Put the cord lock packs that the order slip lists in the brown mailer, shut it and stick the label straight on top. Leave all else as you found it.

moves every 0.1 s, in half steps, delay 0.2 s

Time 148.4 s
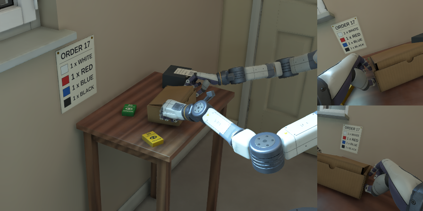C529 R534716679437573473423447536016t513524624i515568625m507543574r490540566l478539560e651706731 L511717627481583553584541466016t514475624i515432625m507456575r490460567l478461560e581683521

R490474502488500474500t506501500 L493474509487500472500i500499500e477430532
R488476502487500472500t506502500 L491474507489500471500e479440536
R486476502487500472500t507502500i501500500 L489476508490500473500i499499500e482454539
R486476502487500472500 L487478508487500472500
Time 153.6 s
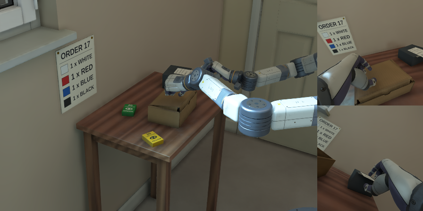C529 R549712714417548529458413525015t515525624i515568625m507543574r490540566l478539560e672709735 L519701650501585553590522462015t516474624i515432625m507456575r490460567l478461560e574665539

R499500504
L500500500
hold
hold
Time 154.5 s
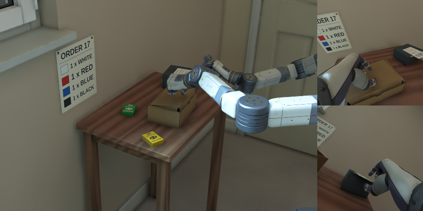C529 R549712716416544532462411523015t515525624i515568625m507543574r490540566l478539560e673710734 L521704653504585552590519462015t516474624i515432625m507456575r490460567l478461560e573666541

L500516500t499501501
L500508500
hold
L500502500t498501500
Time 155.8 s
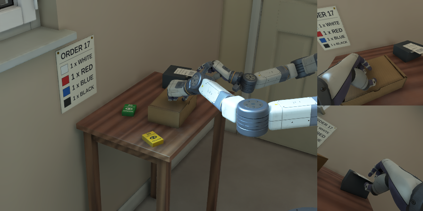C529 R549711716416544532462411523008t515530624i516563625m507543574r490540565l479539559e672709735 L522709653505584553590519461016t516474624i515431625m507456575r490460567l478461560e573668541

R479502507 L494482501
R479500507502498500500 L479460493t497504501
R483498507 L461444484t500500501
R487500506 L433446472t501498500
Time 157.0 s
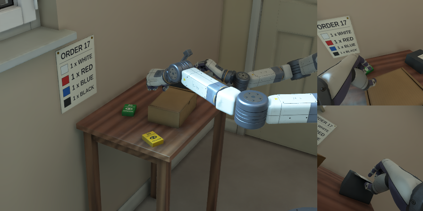C529 R542711718416544531461410522009t515530625i515564626m506544574r490540566l478539560e667710733 L501694645505585553590519461017t514476624i515431625m507456575r490460567l478461560e573663545

hold
Rt500506500i501493500
Rt501505500i501493500
Rt500505500i501493500
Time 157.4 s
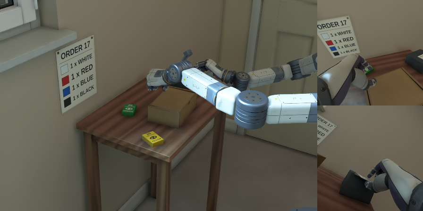C529 R542711718416544531461410522001t515535625i516558626m506544574r490540566l478539560e667710733 L501694645505585553590519461017t514476624i515431625m507456575r490460567l478461560e573663545

Rt500505500i501494499
R500498500t500505500
R498494500t501505498i501493498r500500499l501500499
R496486503t501512495i502485494m500500498r500500497l501500497
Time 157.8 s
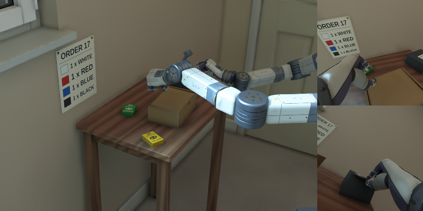C529 R542711718416544531461410522000t515539625i517554626m506544574r490540566l478539560e667710733 L501694645505585553590519461017t514476624i515431625m507456575r490460567l478461560e573663545

R494476503t502519491i504477490m500500497
R492464501498500502500t502520491i504478490m500500497r500500497l501500497
R491452495t502520491m500500497r500500497l501500497e483482509
R485450480m500500497r500500497e474488502
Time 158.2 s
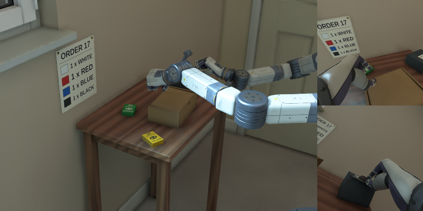C529 R541707719416544531462410523000t515541624i517550625m506544571r490540563l479539557e666709734 L501694645505585553590519461017t514476624i515431625m507456575r490460567l478461560e573663545

R482452460m500500497r500500497l500500498e462500490
R475460433500502500500m500500497r500500497l500500498e447514474
R474468411
R471474395500502500500t503519492m500500497r500501498l500501498
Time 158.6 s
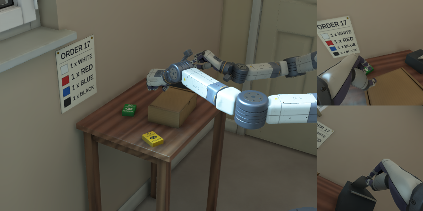C529 R537697711416543532462410523000t515541624i517550625m506544568r490540560l479539554e659709732 L501694645505585553590519461017t514476624i515431625m507456575r490460567l478461560e573663545

R471480391500502500500e423530437
R471484391500502500500e422524431
R471490391500502500500m500501498r500501499l500501499e425522425
R471496389500502500500e430522418
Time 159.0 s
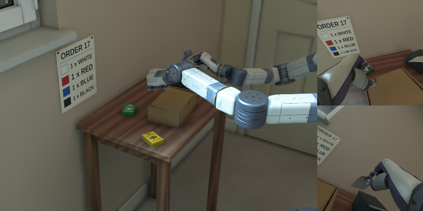C529 R531693689416543533463410524000t515541624i517550625m506544565r490540558l479540552e643715720 L501694645505585553590519461017t514476624i515431625m507456575r490460567l478461560e573663545

R472502387500502500500e434518413
R473504393500502500500m500500499r499501499l500501499e442512414
R475506403500502500500e449508417
R480504422500502500500e461502433
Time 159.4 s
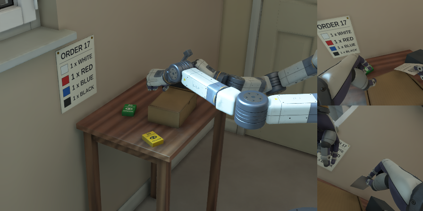C529 R525693666417544534463410524000t515541624i517550625m506545563r490541557l478541552e630718702 L501694645505585553590519461017t514476624i515431625m507456575r490460567l478461560e573663545

R485504444r500502499
R491500467
R496500486500500500500
hold
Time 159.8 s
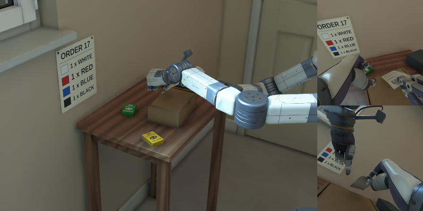C529 R522693654417544535463410525000t515541624i517550625m506545563r490543556l478542551e624719691 L501694645505585553590519461017t514476624i515431625m507456575r490460567l478461560e573663545

hold
hold
R500508500496504503500 L501504508
R500516500494506503500 L503510518
R502526498490510504500 L505516534e498496525
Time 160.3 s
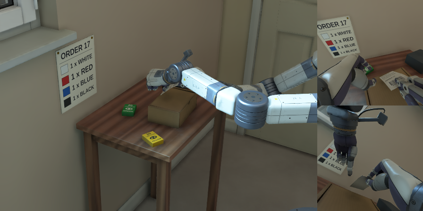C529 R521693654417543536464410526000t515541624i517550625m506545563r490543556l478542551e623719690 L501694645505585553590519461017t514476624i515431625m507456575r490460567l478461560e573664546

R504532499488510504500e503510483 L506522541498500500500e497498535
R506536497492508503500e507514483 L508522549
R508532497e512514488 L508524549
R509532495498502500500e513514494 L506528541
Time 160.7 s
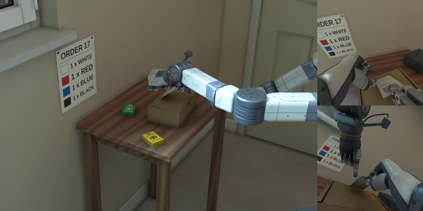C529 R522699653418544538468411533000t515541624i517550625m506545563r490543556l478542551e624722687 L503698653505585552590519461017t514476624i515431625m507456575r490460567l478461560e572664552

R511528494 L505530532
R510522496 L503532518
R506516497 L501530506
L500530502
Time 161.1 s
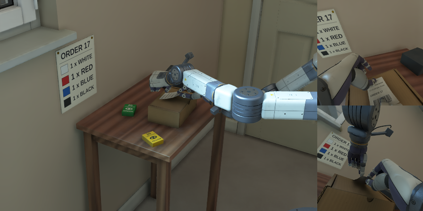C529 R524705652419544539469411534000t515541624i517550625m506545563r490543556l478542551e627724686 L504704660505585552590519461017t515476624i515431625m507456575r490460567l478461560e572667559

Rt504519492 L502526500
L500518500
L500514500
hold
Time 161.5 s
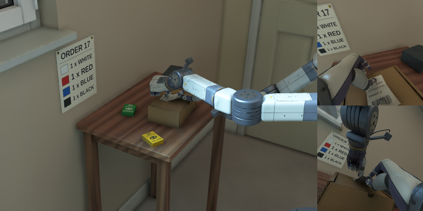C529 R524706652419544539469411534000t515541624i517550625m506545563r490543556l478542551e627725686 L504708660505585552590519461016t516475624i515431625m507456575r490460567l478461560e573669559

hold
R498498502t502510497i501489496 Lt498502501
R498496502t500499500i500499500
R498494502t500498500i500502500 Lt497503501
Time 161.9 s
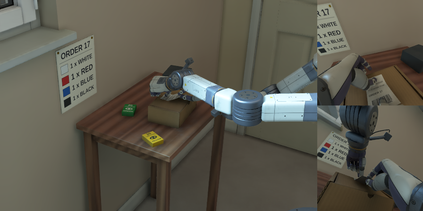C529 R524706652419544539469411534000t515541624i517551625m506545563r490543556l478542551e627724686 L504708660505585553590519461015t517474624i515431625m507456575r490460567l478461560e573669559

R498494502t500496500i500505500
R500492502t500491500i499514500m500499503r500499502l500499501 Lt496504500
R500494502t500488499i498520499m500499507r500496504l501497503 Lt495504500
R502496500t500488499i498513499m500498507r500499505l500499504
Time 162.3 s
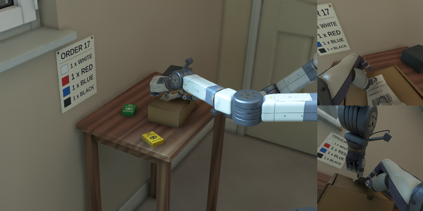C529 R524705653419544539469411534000t515534625i517553626m506545563r490543556l478542551e627724686 L504708660505585553590519461016t517474624i515431625m507456575r490460567l478461560e573669559

Rt501491499i499505500m500500504r500499503l500499503 Lt495504500
R504498497m500500502r500501505l500501504
Rm500500502l501499504 Lt495503500
R504500497t501501500m500500502l501499504 Lt494503501
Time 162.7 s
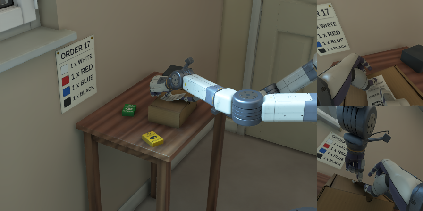C529 R525704653419544539469411534018t515521624i515566626m506543570r490541561l478540555e627724686 L504708660505585553590519461018t516476624i515431625m507456575r490460567l478461560e573669559

Rt501502500m500500502r500500502 Lt494502501
R504502497t501504500m500500502
R504502497t500504500m500500502r500499501
R504500497t500504500m500500502r500499501 Lt494501500
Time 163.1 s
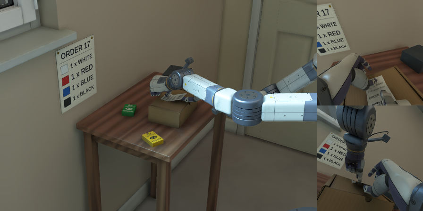C529 R525704653419543539469411534017t515522624i515565626m506543572r490541565l479539559e627724686 L504708660505585553590519461018t516477625i515431625m507456575r490460567l478461560e573669559

R506500497t500504500
R507500495t500504500
R509500495t499504500 Lt494501499
R511498494 Lt494500499
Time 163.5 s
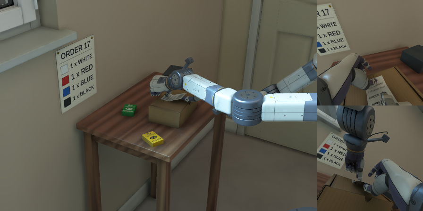C529 R526704652419544539469411534014t516525625i515565626m507543574r490540566l479539559e628725686 L504708660505585553590519461019t516477625i515431625m507456575r490460567l478461560e573669559

R513500494
R513502494t500501500 Lt494501500
R515502494
R511500494
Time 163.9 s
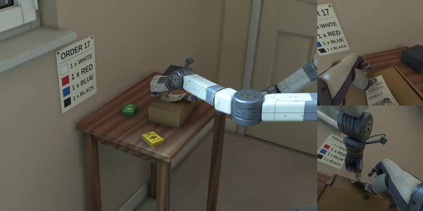C529 R529703651419544539469411534011t515528624i515565626m507543574r490540566l479539559e629726686 L504708660505585553590519461017t515476624i515431625m507456575r490460567l478461560e573669559

hold
Lt494502500
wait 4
R494504503 Lt494503500
hold
hold
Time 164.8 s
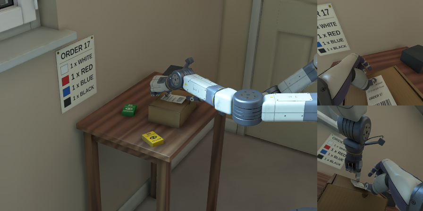C529 R531703650419544539469411534011t515528624i515565626m507543574r490540566l479539559e629726686 L504708661505585553590519461016t515475624i515431625m507456575r490460567l478461560e573669559

Lt495503500
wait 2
R510500500t500489500i500511500 L500504498t495503501
R527496504t500477500i500523500 L503494495
R548490507t500475500i500525500e520508523 L517486491
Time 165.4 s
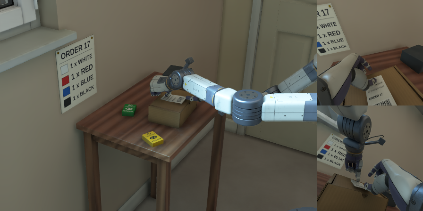C529 R531703650419544539469411534013t515527625i515567626m507543574r490540566l479539559e630726686 L504708661505585553590519461016t514475624i515431625m507456575r490460567l478461560e573669559

R563482514e525508531 L530482487
R569472526e531506540 L536492484t502499500
R567464540e533502545 L532508485t504498499
R559460554e533496554 L519522491t504498499
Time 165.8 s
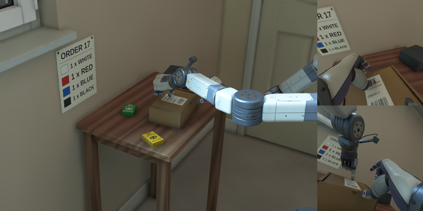C529 R543700653419544538469411534050t515502625i515592626m507543574r490540566l479539559e635728692 L509706658505585552590519461019t510478625i515431625m507456575r490460567l478461560e572666552

R554460558e531494554 L508526497
R542466550e525492545 L502518500
R530476534 L502510500t500501501
R513488516 L502498500t499503501
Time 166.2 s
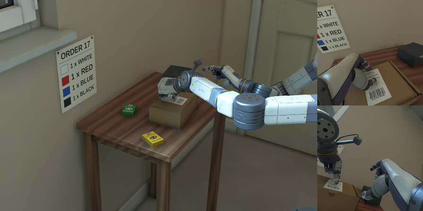C529 R555692664419544538469412534051t515501625i515592626m507543574r490540566l479539559e641727702 L512709657505585552590519461015t516473624i515431625m507456575r490460567l478461560e572668550

L506486499t498504501
L519480493e501478480
R500500500e498506498 L532482485t499501500e501480469
Re500498502 L534498485
